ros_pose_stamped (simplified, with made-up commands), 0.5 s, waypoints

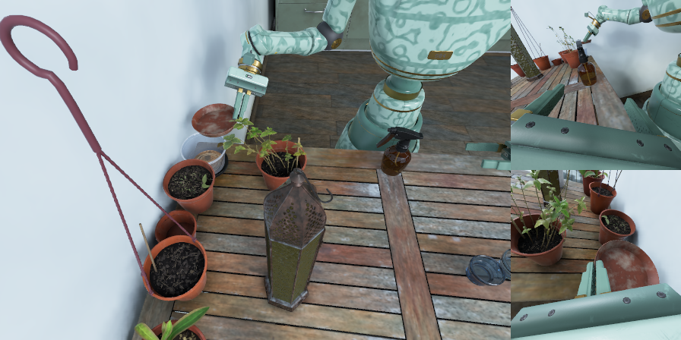R 332 -541 150, 78 -18 -60, 8 -92 38, 4. L 364 111 74, -12 -98 -14, -89 18 -43, 110. Camera 919 -392 676, -60 -12 -79, -12 99 -6
right_pose: {position: {x: 0.3318, y: -0.5409, z: 0.1498}, orientation: {x: 0.886, y: 0.120, z: 0.418, w: 0.159}}
right_gripper: {position: 0.0040}
left_pose: {position: {x: 0.3636, y: 0.1107, z: 0.0736}, orientation: {x: 0.361, y: -0.665, z: 0.531, w: 0.381}}
left_gripper: {position: 0.1100}

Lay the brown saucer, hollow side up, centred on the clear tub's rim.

right_pose: {position: {x: 0.3314, y: -0.5416, z: 0.1342}, orientation: {x: 0.887, y: 0.120, z: 0.417, w: 0.160}}
left_pose: {position: {x: 0.3638, y: 0.1106, z: 0.0736}, orientation: {x: 0.361, y: -0.665, z: 0.531, w: 0.381}}
